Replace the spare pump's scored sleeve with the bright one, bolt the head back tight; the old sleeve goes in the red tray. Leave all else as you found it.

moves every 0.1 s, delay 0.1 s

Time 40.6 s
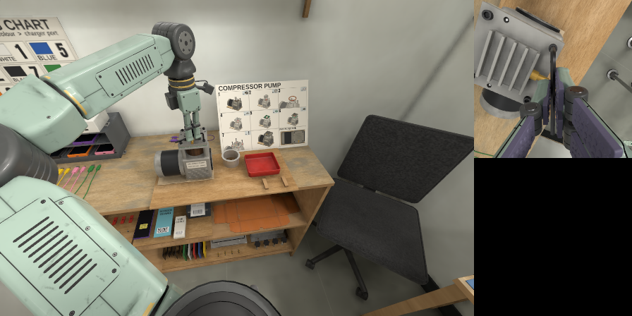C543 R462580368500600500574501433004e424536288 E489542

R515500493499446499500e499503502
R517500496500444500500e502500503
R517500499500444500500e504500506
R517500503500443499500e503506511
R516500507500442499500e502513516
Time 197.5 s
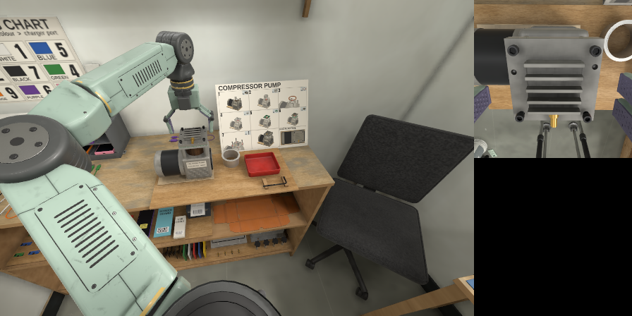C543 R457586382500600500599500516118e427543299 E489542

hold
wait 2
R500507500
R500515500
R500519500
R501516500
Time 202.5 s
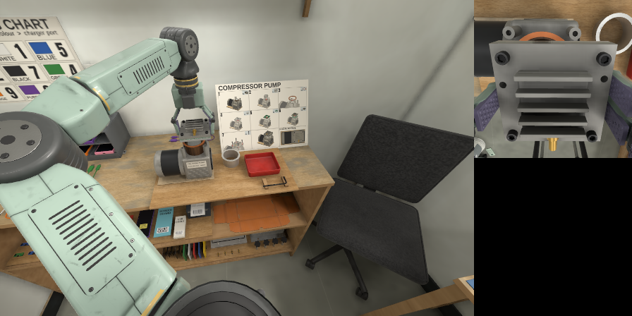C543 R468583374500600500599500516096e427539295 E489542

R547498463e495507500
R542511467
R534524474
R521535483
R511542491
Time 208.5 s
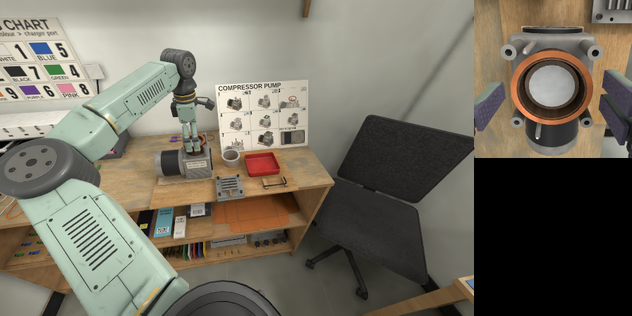C543 R457595382500600500516500401096e423553301 E489542

R500500501500500500460
R500500501500500500460
R500500500500500500460
R500500500500500500460
R500500500500500500460
R500500500500500500490
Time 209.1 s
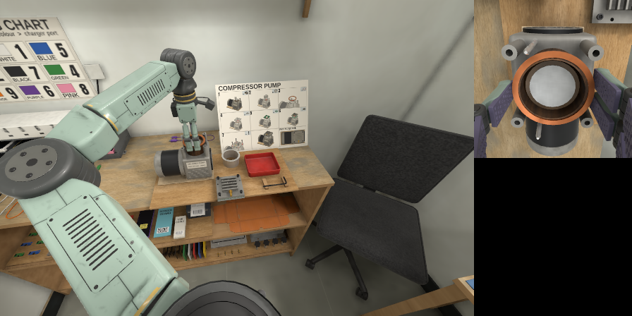C543 R457595382500600500516500401078e424553301 E489542

R500500500500500500490
R500500500500500500490
R500499500
R500497500
R500495500
R500492500
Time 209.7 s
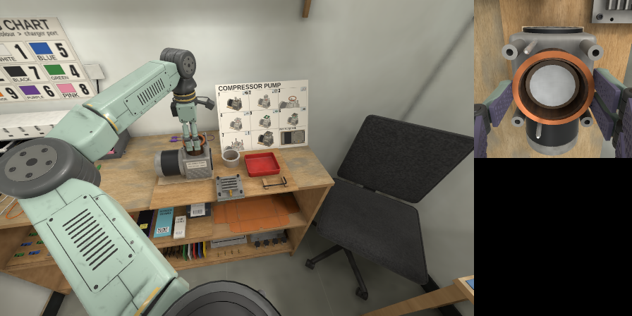C543 R457594382500600500516500401078e424553301 E489542

R500490500
R500488500
R500490499
R500494500
hold
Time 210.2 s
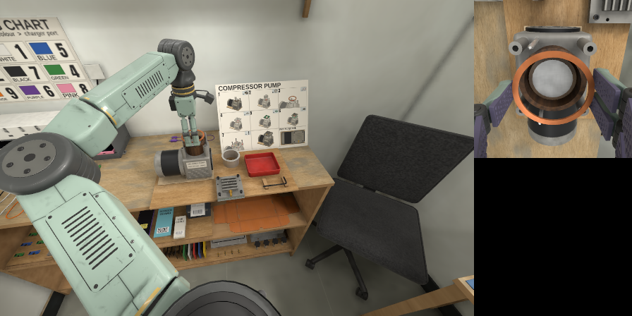C543 R457589382500600500516500401078e425551301 E489542

R500500500
hold
R501495499500499500500
R502485499500497500500
R508482495500489500500
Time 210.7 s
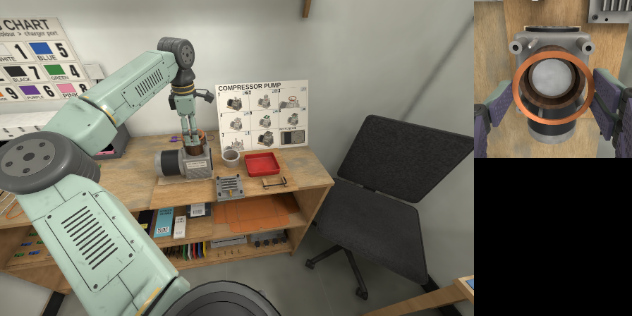C543 R458588382500600500517500401078e425549301 E489542

R516488488500477500500
R523495482500467500500
R527499479500461500500
R529500478500459500500
R530500477499458499500
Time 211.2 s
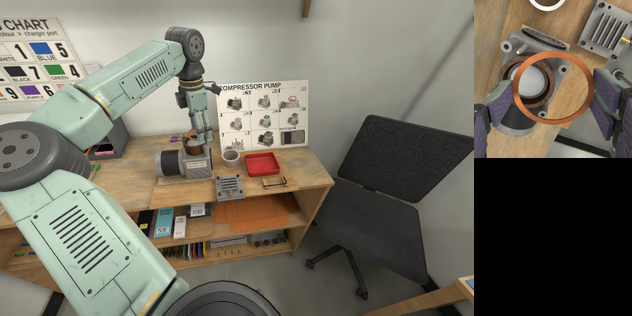C543 R468583374499600501564501423078e426542297 E489542

R530502477499457499500e500492494
R530505478500457499500e499500498
R527509480500461499500e497509502
R522513483499468499500e498508503
R517519487499475499500e498503500
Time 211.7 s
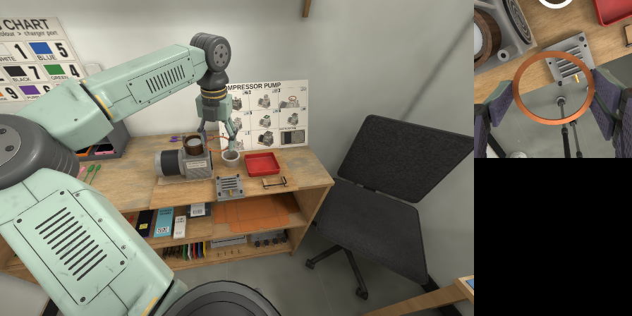C543 R484587362500600500600500493078e425541295 E489542

R514525489500480500500e497506501
R509532492500486500500e493522506
R505540496500492500500e492529508
R502545499
R501546500500499500500
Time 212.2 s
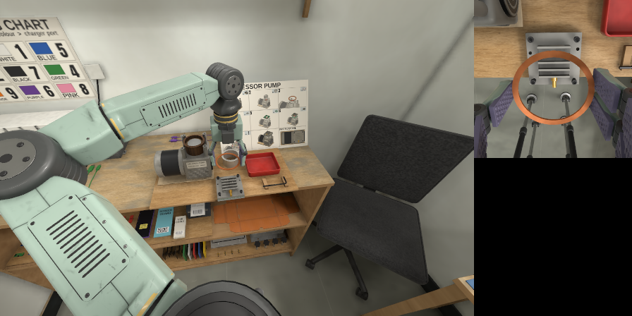C543 R489603358499600500599501516078e423551298 E489542

R501540500
R500531500
R500520500
R500510500
R500503500
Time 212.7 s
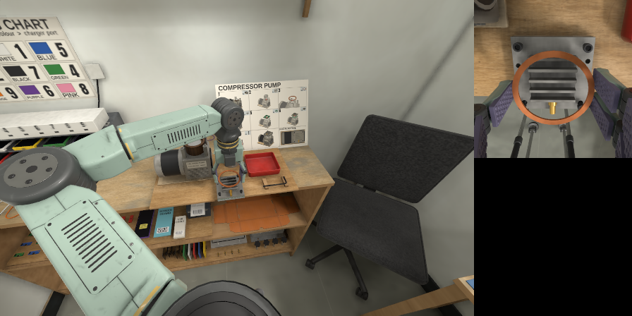C543 R489620359500600500599500516078e421557299 E489542

hold
hold
R499505500
R499511500
R500512500
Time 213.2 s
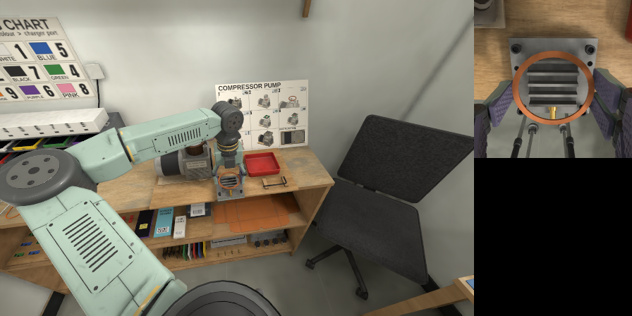C543 R489623358500600500599500516078e421558299 E489542

R500509500
hold
R500501499
hold
hold
R500501500500500499518
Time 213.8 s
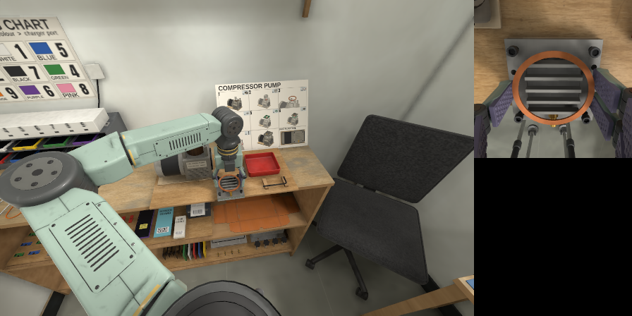C543 R489625358500600500599500516078e421559299 E489542

hold
hold
hold
hold
hold
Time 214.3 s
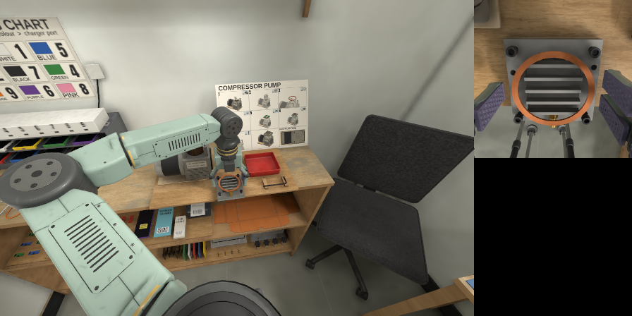C543 R489625358500600500599500516096e420560299 E489542

R500498500
R500486500
R500472500
R500456500
R499447501
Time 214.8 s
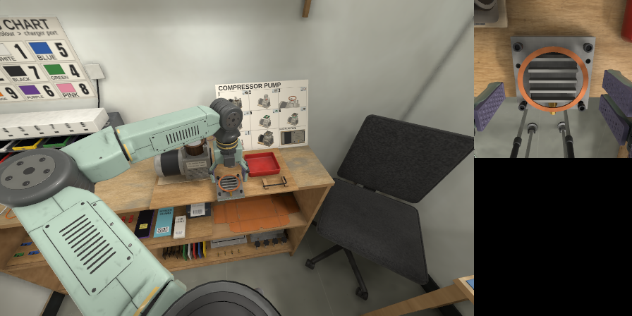C543 R489611358501600500599499516096e421554298 E489542

R497445502500502500500
R495448503500506500500e507482499
R492458506499512501500
R489472509499517501500
R483480514500525500500
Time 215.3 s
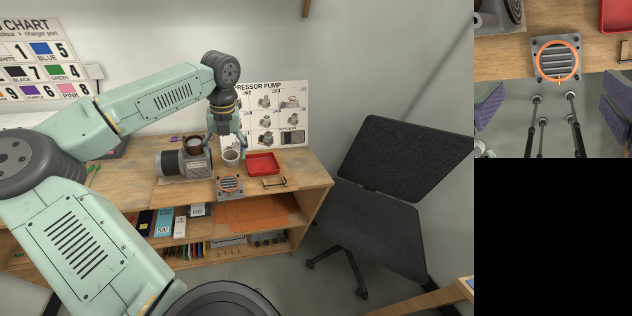C543 R485589361500600500600500500096e424546297 E489542

R477485518500533500500
R472491521500539500500
R471497522500542501500e501502502
R469500524500544501500e501501502
R469500523501544501500e501506505
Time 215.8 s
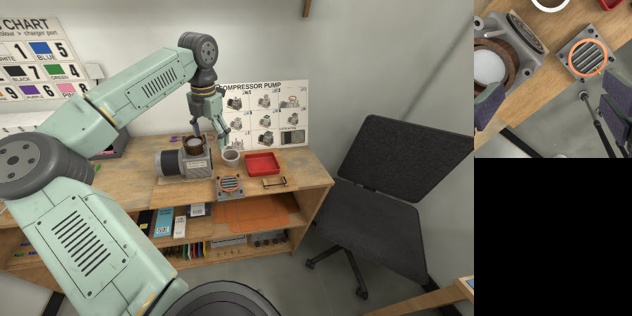C543 R471585372500600499575499434096e424549299 E489542

R469501524501545500500e502501503
R471502522501542500500e503498503
R478504517501532501500e502501504
R487507511501520501500
R493506506501510501500
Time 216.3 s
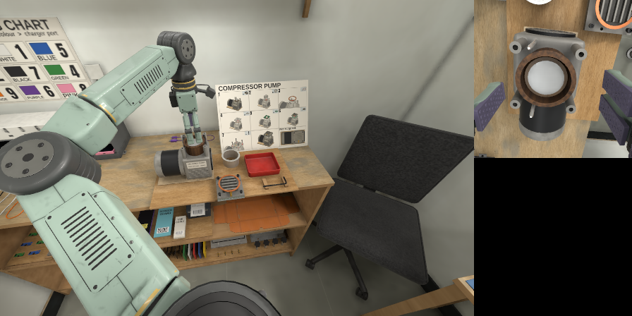C543 R458587382500600500518500402096e425551301 E489542

R497503502500504500500
R499501500500501500500
hold
hold
hold
R500509501
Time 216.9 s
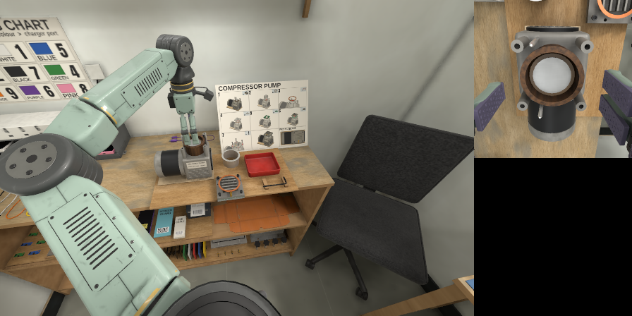C543 R457588382500600500516500401096e425552302 E489542

R500518501
R500522501
R500519500500501500500
R501512500
hold
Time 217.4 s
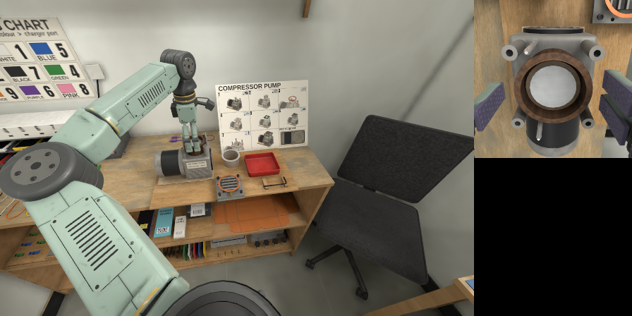C543 R457597382500600500516500401096e423556301 E489542

hold
R500499500500500500460
R500500500500500500460
R500500500500500500460
R500500500500500500460
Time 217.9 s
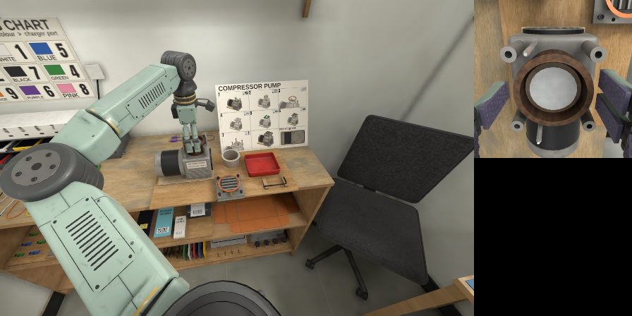C543 R457597382500600500515500401081e423556301 E489542

R500500500500500500460
R500500500500500500490
R500500500500500500490
R500500500500500500490
hold
R500498500
R500495500
